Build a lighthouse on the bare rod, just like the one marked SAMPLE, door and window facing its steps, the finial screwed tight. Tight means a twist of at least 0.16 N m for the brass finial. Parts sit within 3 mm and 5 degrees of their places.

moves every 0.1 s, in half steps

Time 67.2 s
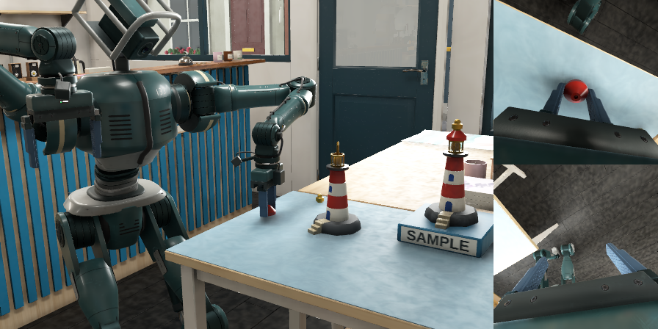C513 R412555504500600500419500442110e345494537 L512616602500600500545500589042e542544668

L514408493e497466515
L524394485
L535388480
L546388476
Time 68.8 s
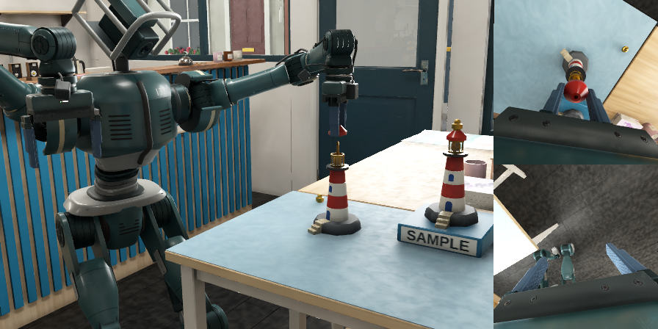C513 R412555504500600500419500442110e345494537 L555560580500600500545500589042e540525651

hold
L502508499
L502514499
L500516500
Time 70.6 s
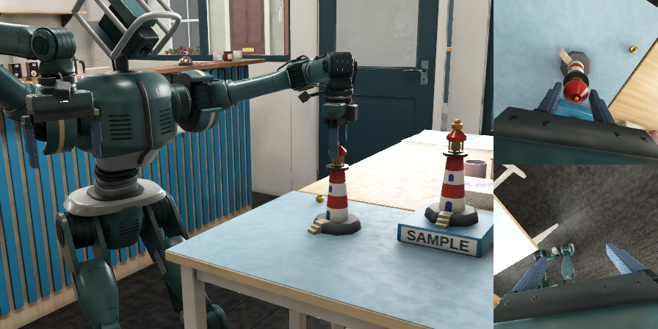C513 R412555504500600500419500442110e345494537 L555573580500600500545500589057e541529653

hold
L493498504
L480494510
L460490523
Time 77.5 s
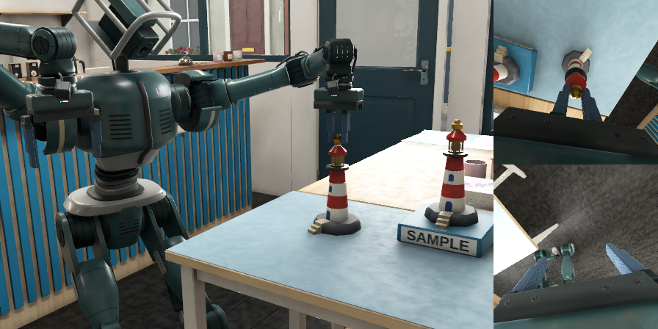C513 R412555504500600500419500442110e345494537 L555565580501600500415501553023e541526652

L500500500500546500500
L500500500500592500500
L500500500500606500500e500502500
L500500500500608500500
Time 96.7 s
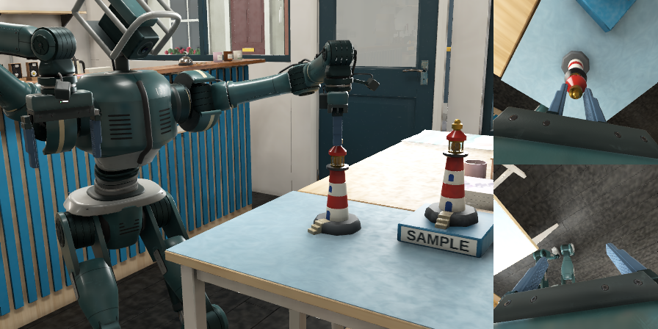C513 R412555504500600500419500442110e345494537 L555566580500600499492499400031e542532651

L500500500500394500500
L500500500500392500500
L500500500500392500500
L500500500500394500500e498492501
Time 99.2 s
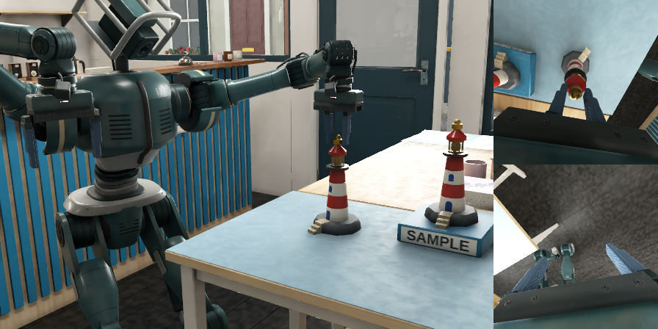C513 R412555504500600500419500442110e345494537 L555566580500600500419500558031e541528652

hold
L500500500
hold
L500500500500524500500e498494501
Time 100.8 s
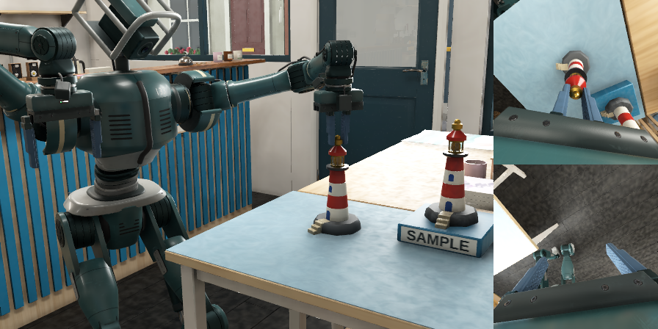C513 R412555504500600500419500442110e345494537 L555566580500600499599500513023e542530652

L501500502500608500500
L501500502502608499500
L501500502502608499500
L501500502500606500500e501500497
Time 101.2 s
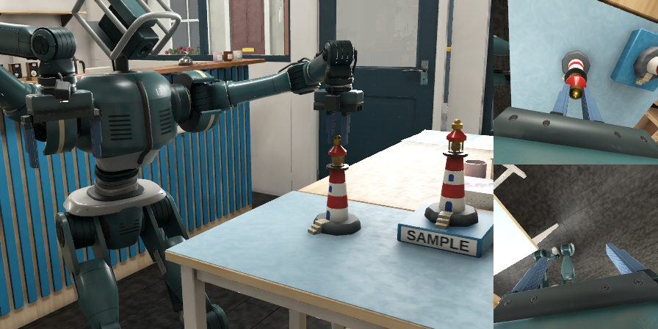C513 R412555504500600500419500442110e345494537 L555566580500600499577499436023e542531651

L501502502500606500500
L501502502500608500500
L501502502500608500500e500500500
L501502502500606500500
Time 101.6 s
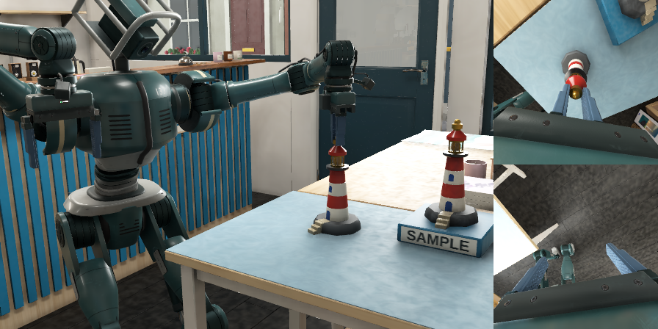C513 R412555504500600500419500442110e345494537 L555566580500600499506499400023e542532651

L501502502500606500500
L501502502500608500500
L500502500500608500500e500500500
L500502500500606500500
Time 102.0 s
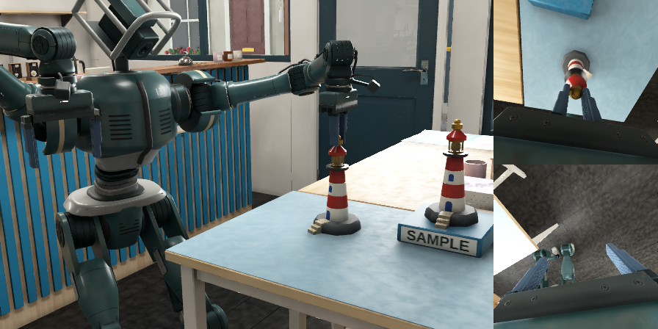C513 R412555504500600500419500442110e345494537 L555566580500600500431500428023e542532651

L500502500500608500500
L500502500500584500500
L500502500500538500500
L500502500500510500500
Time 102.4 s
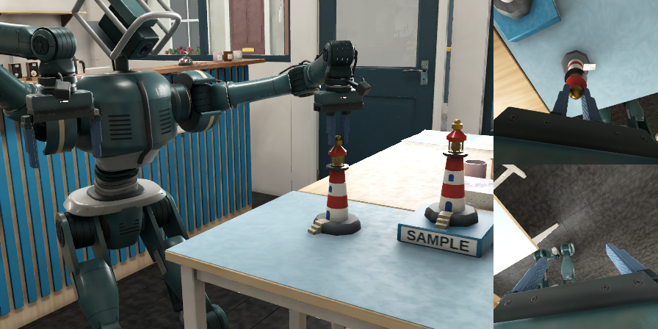C513 R412555504500600500419500442110e345494537 L555566580500600500405500468023e542533651

hold
hold
L500502500500500500510
L500502500500500500508
hold
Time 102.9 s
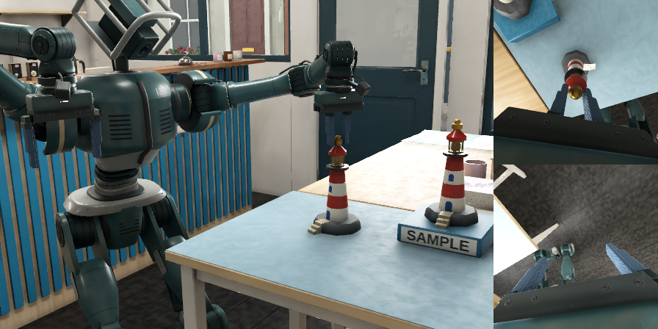C513 R412555504500600500419500442110e345494537 L555566580500600500405500468031e542533651

hold
L500498500500476500500
L500498500500434500500e498492505
L500500500500406500500
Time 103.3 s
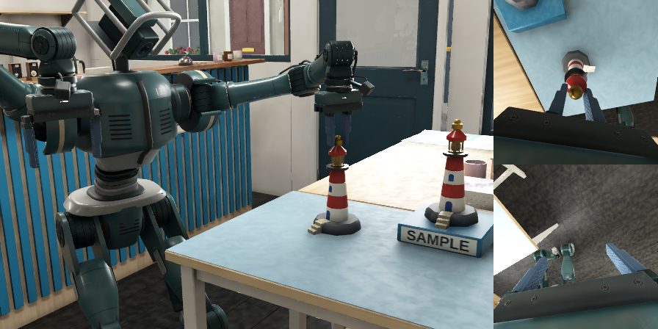C513 R412555504500600500419500442110e345494537 L555566580500600500415500447031e542533651

L500500500500398500500
L501500502500398500500
L501498502500396500500e499494503
L500500500500396500500
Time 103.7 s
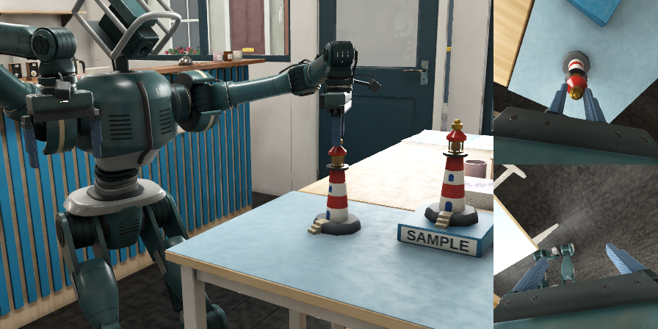C513 R412555504500600500419500442110e345494537 L555566581500600500477500403031e542532651

L499500498500398500500
L500500500500398500500e499496503
L500500500500396500500
L500500500500396500500
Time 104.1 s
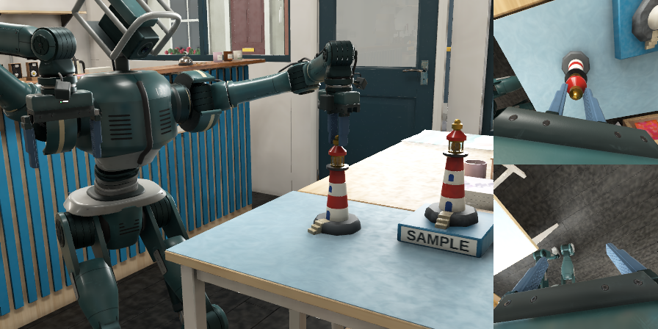C513 R412555504500600500419500442110e345494537 L555566581500600499553499415031e542531652

L500500500500398500500e499492498
L500500500500398500500
L500498500500398500500
L500500500501396502500
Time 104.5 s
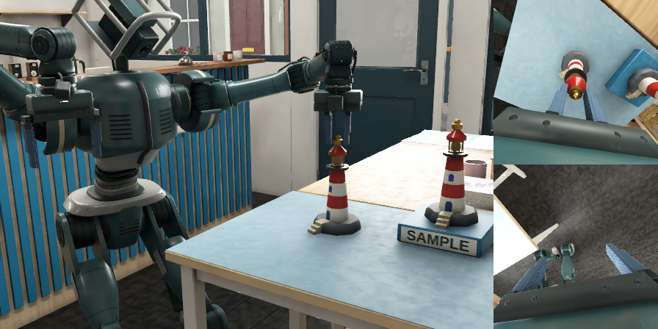C513 R412555504500600500419500442110e345494537 L555566580501600499597499478031e542531652

L500502500501396502500e498492501
L500502500500396500500
L500498500500398500500
L500498500500398500500
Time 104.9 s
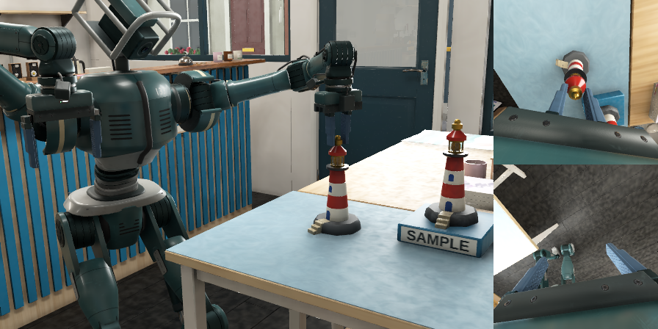C513 R412555504500600500419500442110e345494537 L555566580500600500589500545031e541530652

L500500500500396500500e498492501
L500500500500398500500
L500500500500398500500
L500500500500396500500
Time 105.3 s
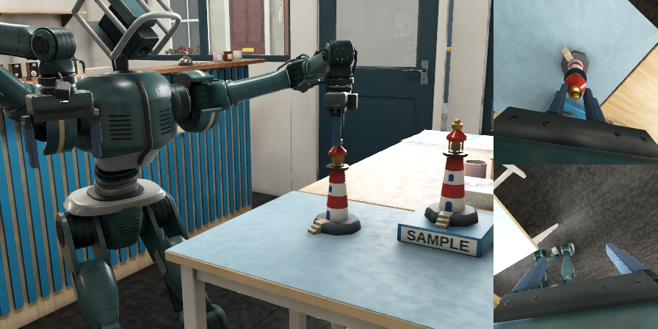C513 R412555504500600500419500442110e345494537 L555566580500600500531500595031e541529652

L500500500500396500500e499496503
L500500500500398500500
L500500500500398500500
L500502500500420500500e498492501
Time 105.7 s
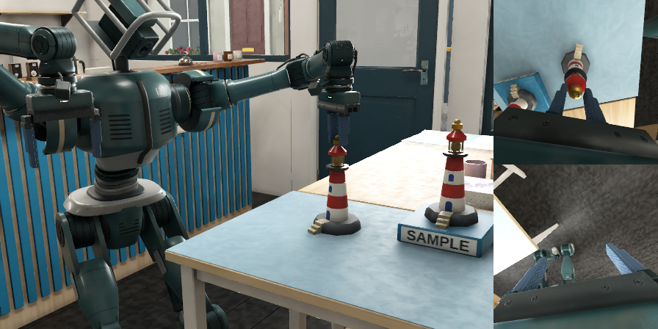C513 R412555504500600500419500442110e345494537 L555566580500600500446500584031e541528652

L500500500500462500500
hold
hold
hold
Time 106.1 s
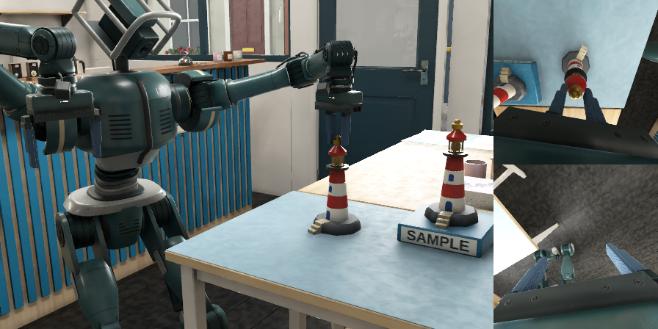C513 R412555504500600500419500442110e345494537 L555566580500600500433500574031e541527652

L500500500500500500469
hold
hold
hold
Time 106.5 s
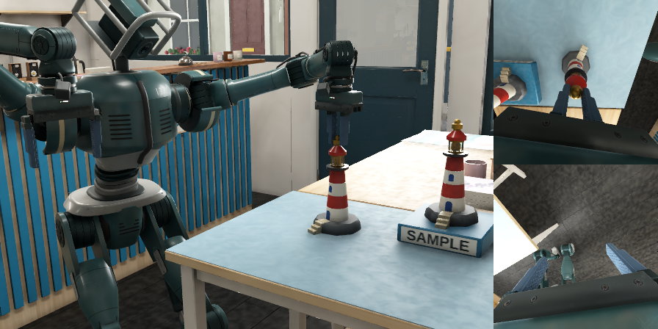C513 R412555504500600500419500442110e345494537 L555566580500600500433500574023e541527652

L500500500500524500500
L500502500500566500500
L500502500500592500500
L500502500500600500500
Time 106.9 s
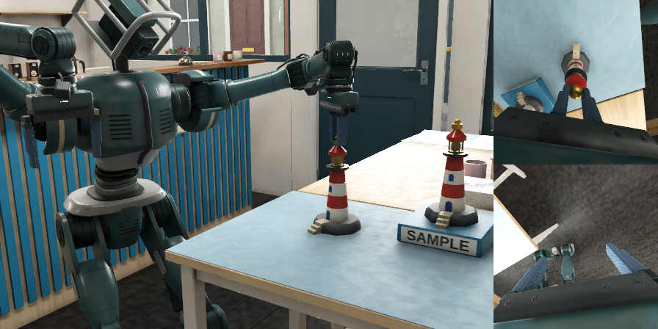C513 R412555504500600500419500442110e345494537 L555566580500600500478500598023e541528652

L500502500500602500500e500500500
L500502500500602500500
L498502501500602500500
L498504501500602500500
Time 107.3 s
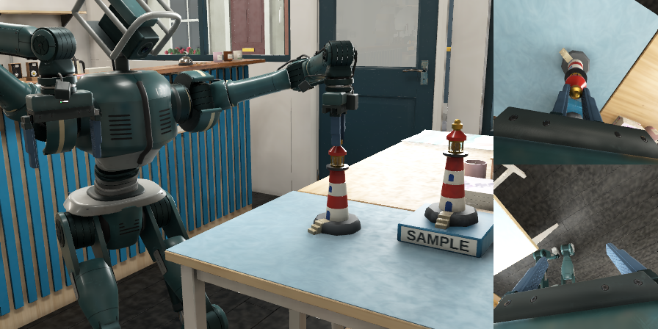C513 R412555504500600500419500442110e345494537 L555566580501600500553500585023e541529652

L500504500500602500500e501504502
L498504501500602500500
L499504503500604500500
L499504503500602500500e501504502
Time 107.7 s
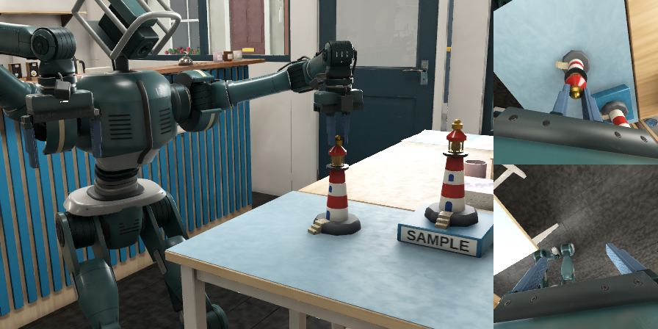C513 R412555504500600500419500442110e345494537 L555566580501600499597500523023e542530652

L499504503500602500500
L501504502502602499500
L501504502502602499500e501502497
L501504502502602499500
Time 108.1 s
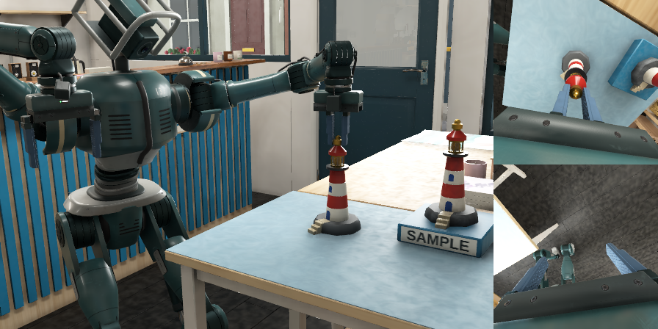C513 R412555504500600500419500442110e345494537 L555566580500600499585499448023e542531652

L501504502502602499500
L501504502500602500500
L501504502500602500500e500498500
L501504502500602500500
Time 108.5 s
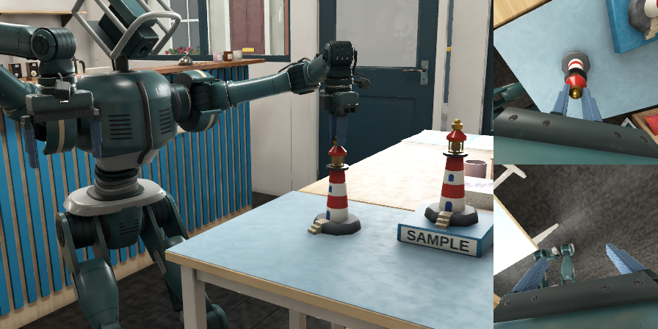C513 R412555504500600500419500442110e345494537 L555566580500600499524499403023e542531651

L501504502500584500500
L501504502500550500500
L501504502500526500500
L501504502502518499500
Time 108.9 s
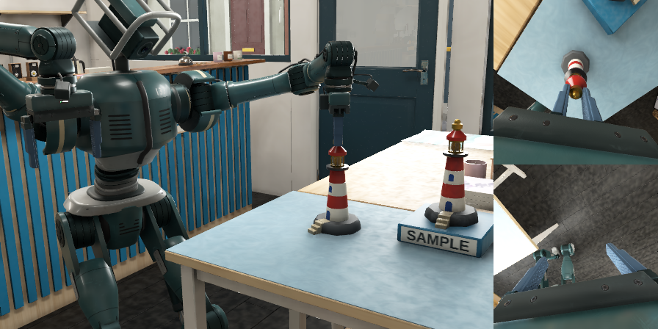C513 R412555504500600500419500442110e345494537 L555566580500600499489499401023e542532651

L501504502502518499500
L500504500500518500500
L500502500500518500500
L501502502500518500500
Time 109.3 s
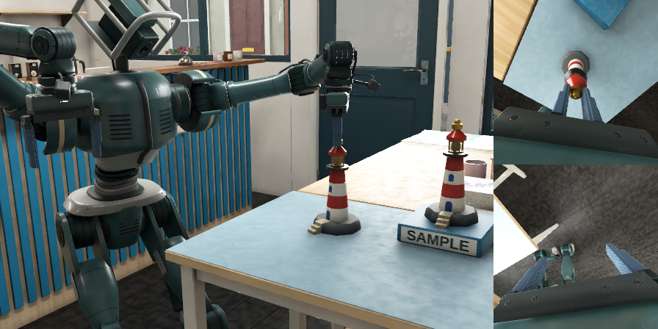C513 R412555504500600500419500442110e345494537 L555566580500600500475500403022e542532651

L501502502500518500500
L500502500500518500500
L500502500500518500500
L500502500500518500500
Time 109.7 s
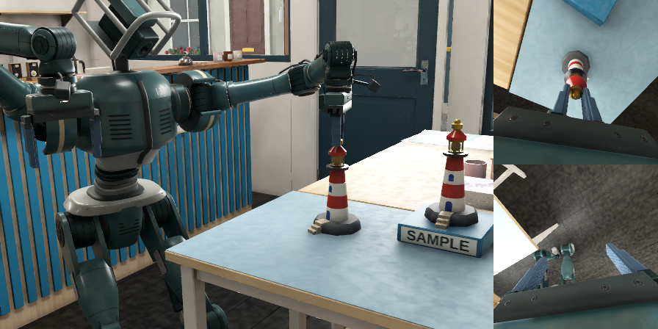C513 R412555504500600500419500442110e345494537 L555566580500600499463499407022e542533651

L501502502500518500500
L501502502500518500500
L500502500500518500500e499494503
L500502500500518500500
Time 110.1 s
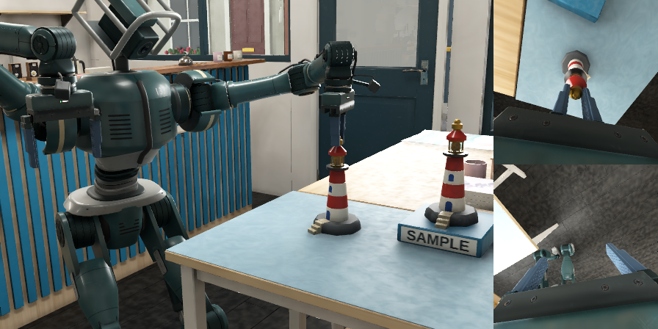C513 R412555504500600500419500442110e345494537 L555566580500600499451499413022e542532651

L500502500500518500500
L501502502500518500500
L501502502500518500500
L500502500500518500500
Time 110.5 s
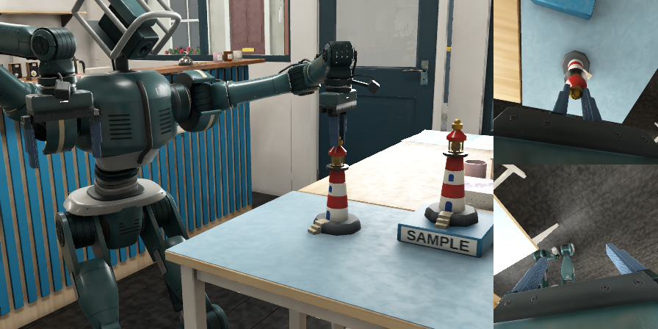C513 R412555504500600500419500442110e345494537 L555566580500600499441500419022e542532651

L500502500500520500500
L500502500500520500500
L501502502500518500500
L501502502500518500500
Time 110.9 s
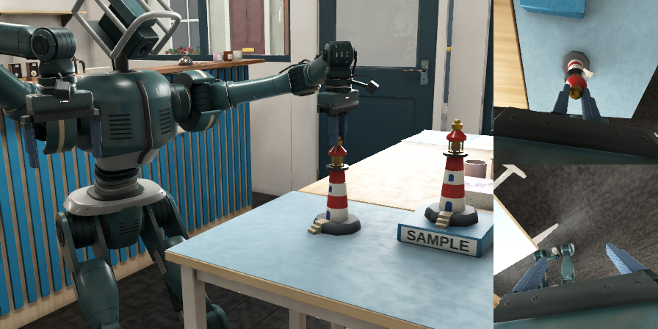C513 R412555504500600500419500442110e345494537 L555566580500600499429500429022e542533651

L501502502500518500500
L500502500500518500500
L500502500500520500500
L500502500500520500500
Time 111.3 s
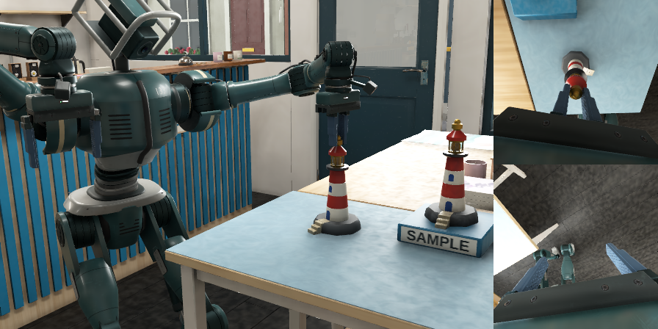C513 R412555504500600500419500442110e345494537 L555566580500600499420500439022e542533651

L501502502500518500500
L501502502500518500500
L500502500500516500500
hold
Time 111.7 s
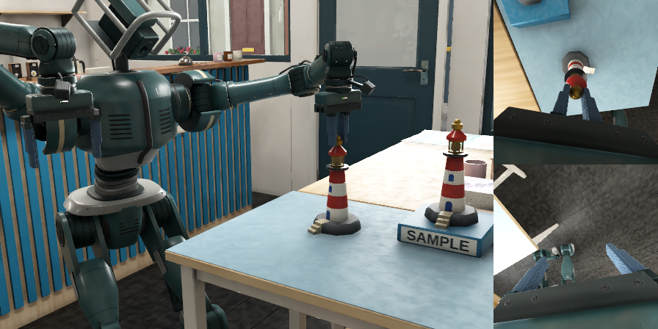C513 R412555504500600500419500442110e345494537 L555566580500600499414500449022e542533651

hold
L500502500500500500520
hold
hold
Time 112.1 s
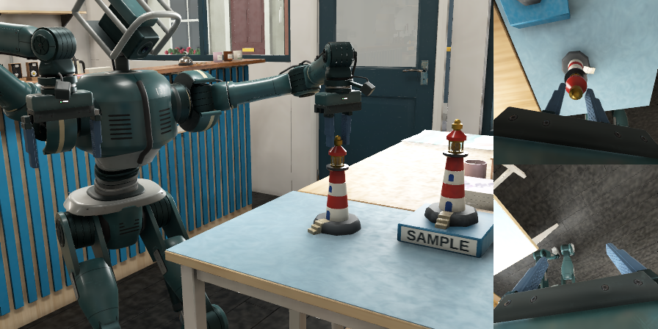C513 R412555504500600500419500442110e345494537 L555567580500600499414500449042e542533651

hold
L499498503
L493498513
L486494525
